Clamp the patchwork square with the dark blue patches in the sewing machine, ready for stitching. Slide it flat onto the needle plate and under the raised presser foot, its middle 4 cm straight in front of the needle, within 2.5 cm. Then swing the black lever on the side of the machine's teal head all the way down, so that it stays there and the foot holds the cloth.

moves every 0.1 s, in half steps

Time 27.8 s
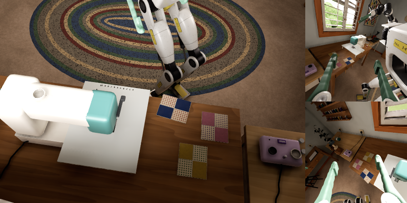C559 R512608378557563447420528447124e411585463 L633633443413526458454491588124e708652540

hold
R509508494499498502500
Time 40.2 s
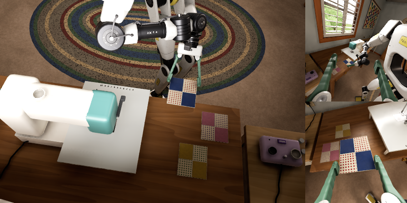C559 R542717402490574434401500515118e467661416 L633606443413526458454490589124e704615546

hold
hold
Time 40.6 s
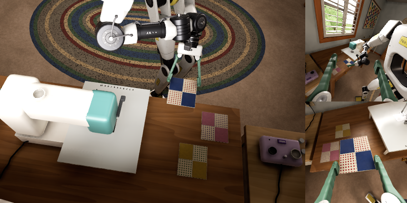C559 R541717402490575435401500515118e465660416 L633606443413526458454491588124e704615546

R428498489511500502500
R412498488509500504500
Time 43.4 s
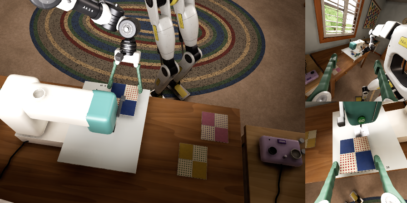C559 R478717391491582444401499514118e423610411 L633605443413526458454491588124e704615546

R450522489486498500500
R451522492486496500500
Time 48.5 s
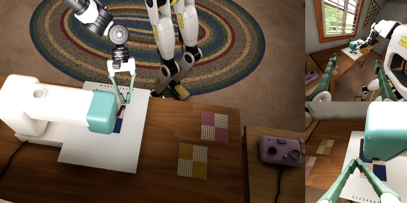C559 R482703369510575435401500485000e421586410 L633605443413526458454491588124e704615546

R503482569500500500540
R499488575500500500540
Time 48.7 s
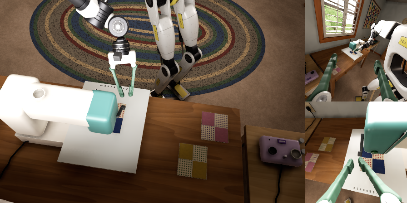C559 R482701375510576435401500485016e420587410 L633605443413526458454491589124e704615546

R494494572500500500540
R491498558500500500540
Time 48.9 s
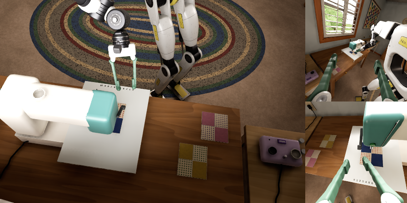C559 R481700385510576436401501485051e420592411 L633605443413526458454491588124e704615546

R492500542497500501540
R496500524497500501540
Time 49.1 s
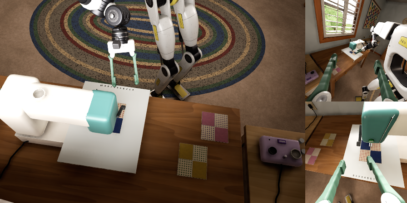C559 R481700389510576436401500485080e420596411 L633605443413526458454491588124e704615546

R498500511499500502540
R500500500500500500537
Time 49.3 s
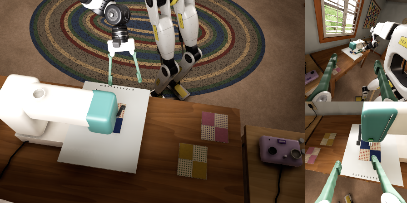C559 R480700389510576435401500485109e420598412 L633605443413526458454491588124e704615546

hold
R501500498
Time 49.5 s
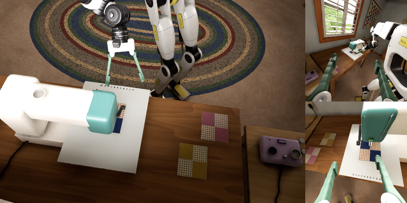C559 R480700389510576435401500485124e420598412 L633605443413526458454491588124e704615546

hold
hold
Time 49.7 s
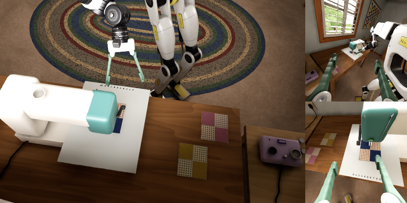C559 R480700389510576435401500485124e420598412 L633605443413526458454491588124e704615546

hold
hold
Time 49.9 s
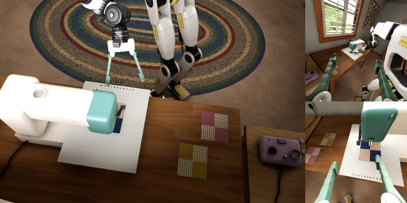C559 R480700389510576435401500485124e420598412 L633605443413526458454491588124e704615546

hold
hold
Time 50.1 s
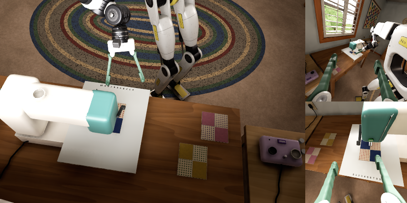C559 R480700389510576435401500485124e420598412 L633605443413526458454491588124e704615546

hold
hold
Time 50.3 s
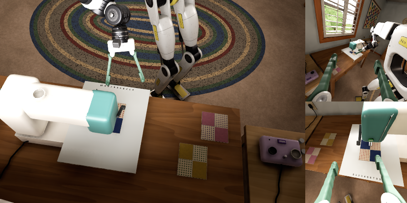C559 R480700389510576435401500485124e420598412 L633605443413526458454491588124e704615546

done
